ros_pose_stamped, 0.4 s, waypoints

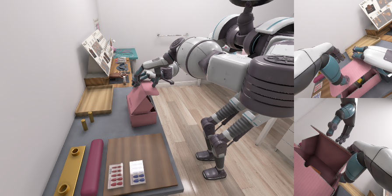R 714 30 943, 72 37 -58, 45 39 80, 66, tips 20 15 153, 30 102 155, 6 101 155. L 667 115 1019, 24 1 -97, -97 -1 -24, 66, tips 22 -15 153, 30 -101 154, 6 -102 154. Base. Camera 696 833 1375, -4 -84 -54, -100 4 0
right_pose: {position: {x: 0.7135, y: 0.0297, z: 0.9431}, orientation: {x: 0.410, y: 0.790, z: 0.370, w: 0.266}}
right_gripper: {position: 0.0662}
right_thumb: {thumb_x: 0.0204, thumb_y: 0.0153, thumb_z: 0.1533}
right_index: {index_x: 0.0296, index_y: 0.1025, index_z: 0.1549}
right_middle: {middle_x: 0.0060, middle_y: 0.1014, middle_z: 0.1547}
left_pose: {position: {x: 0.6675, y: 0.1152, z: 1.0187}, orientation: {x: -0.707, y: 0.698, z: -0.082, w: 0.086}}
left_gripper: {position: 0.0657}
left_thumb: {thumb_x: 0.0216, thumb_y: -0.0154, thumb_z: 0.1528}
left_index: {index_x: 0.0300, index_y: -0.1011, index_z: 0.1544}
left_middle: {middle_x: 0.0059, middle_y: -0.1019, middle_z: 0.1542}
base: {forward: 0.0000, left: 0.0000, turn_left: 0.000}

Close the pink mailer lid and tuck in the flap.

right_pose: {position: {x: 0.7143, y: 0.0223, z: 0.9462}, orientation: {x: 0.409, y: 0.790, z: 0.371, w: 0.266}}
right_gripper: {position: 0.0819}
right_thumb: {thumb_x: 0.0217, thumb_y: 0.0049, thumb_z: 0.1535}
right_index: {index_x: 0.0297, index_y: 0.1081, index_z: 0.1549}
right_middle: {middle_x: 0.0060, middle_y: 0.1063, middle_z: 0.1546}
left_pose: {position: {x: 0.6684, y: 0.1155, z: 0.9944}, orientation: {x: -0.708, y: 0.699, z: -0.074, w: 0.076}}
left_gripper: {position: 0.0505}
left_thumb: {thumb_x: 0.0218, thumb_y: -0.0262, thumb_z: 0.1527}
left_index: {index_x: 0.0299, index_y: -0.0930, index_z: 0.1544}
left_middle: {middle_x: 0.0059, middle_y: -0.0974, middle_z: 0.1542}
base: {forward: 0.0001, left: -0.0002, turn_left: 0.000}
